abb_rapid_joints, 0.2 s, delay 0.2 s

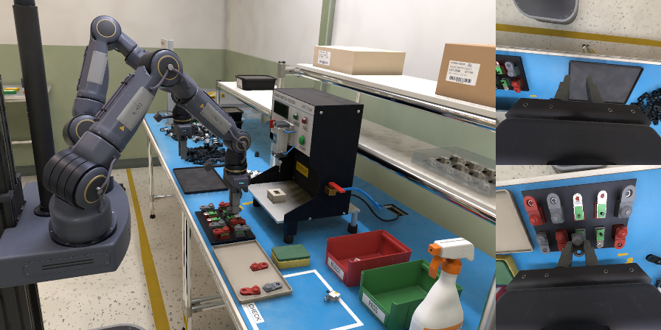R joints -44 60 -36 88 15 48 9, 498 -32 66, 0 -1 -100, -2 100 -1, 21. L joints 15 16 12 115 -30 52 16, 389 272 153, 0 0 -100, -2 100 0, 30. Torso joints 499. Base. Camera 140 -1120 622, 32 88 -34, 94 -33 5
T_ROB_R: MoveAbsJ [-43.9,59.5,-35.9,87.7,15.4,47.8,9.2], vmax, fine, tool0;
T_ROB_R: g_MoveTo 21.2;
T_ROB_L: MoveAbsJ [15.0,15.6,11.7,115.0,-30.0,52.0,16.4], vmax, fine, tool0;
T_ROB_L: g_MoveTo 30.3;
Set_torso [499.0];
Set_base [0.0,0.0,0.0];

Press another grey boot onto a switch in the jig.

T_ROB_R: MoveAbsJ [-43.9,59.7,-35.4,87.0,15.8,47.8,9.6], vmax, fine, tool0;
T_ROB_R: g_MoveTo 0.2;
T_ROB_L: MoveAbsJ [15.0,15.6,11.7,115.0,-30.0,52.0,16.3], vmax, fine, tool0;
